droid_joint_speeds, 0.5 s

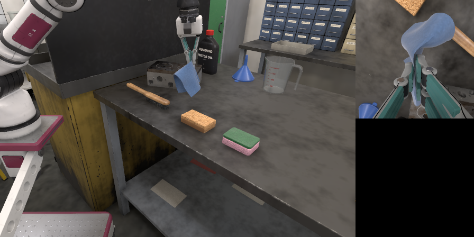R joints 99 44 36 56 -23 81 -61, 417 -651 1050, 5 -10 -99, 15 98 -9, 2. Torso joints 316. Camera -402 -585 1281, 86 -2 -50, -2 -100 1

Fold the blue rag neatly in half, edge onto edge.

[0.04, -0.24, -0.14, 0.35, 0.15, -0.02, 0.63, 0.96, 0.000]
